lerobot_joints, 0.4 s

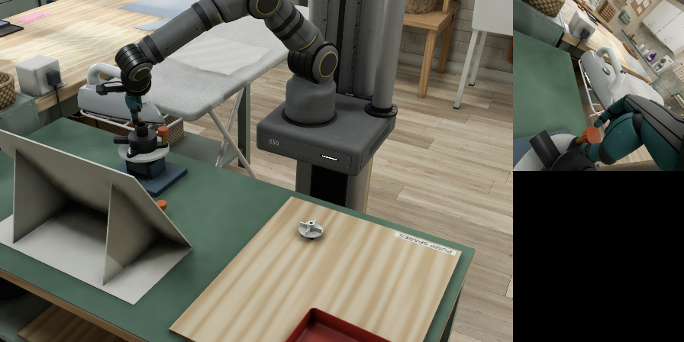R joints 19 36 -18 84 -26 74 117, 383 -321 137, 1 -1 -100, -78 -63 -1, 18, tips 13 18 104, 12 60 105, 6 37 62. Torso joints 576. Base. Camera 1377 569 811, -74 -41 -53, -49 87 1
{"j1.pos": 18.7, "j2.pos": 35.6, "j3.pos": -17.9, "j4.pos": 84.2, "j5.pos": -25.8, "j6.pos": 74.3, "j7.pos": 117.0, "grip.pos": 22, "thumb_x.pos": 12.9, "thumb_y.pos": 18.4, "thumb_z.pos": 104.2, "index_x.pos": 12.5, "index_y.pos": 60.4, "index_z.pos": 105.5, "middle_x.pos": 5.7, "middle_y.pos": 36.8, "middle_z.pos": 61.9, "t1.pos": 576.2, "forward.pos": 0.0, "left.pos": 0.0, "turn_left.pos": 0.0}

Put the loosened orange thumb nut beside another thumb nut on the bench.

{"j1.pos": 27.2, "j2.pos": 55.2, "j3.pos": -21.2, "j4.pos": 51.8, "j5.pos": -2.5, "j6.pos": 106.2, "j7.pos": 145.7, "grip.pos": 22, "thumb_x.pos": 12.8, "thumb_y.pos": 18.5, "thumb_z.pos": 104.1, "index_x.pos": 12.4, "index_y.pos": 60.4, "index_z.pos": 105.5, "middle_x.pos": 5.7, "middle_y.pos": 36.9, "middle_z.pos": 62.1, "t1.pos": 576.2, "forward.pos": 0.1, "left.pos": 0.1, "turn_left.pos": 0.0}
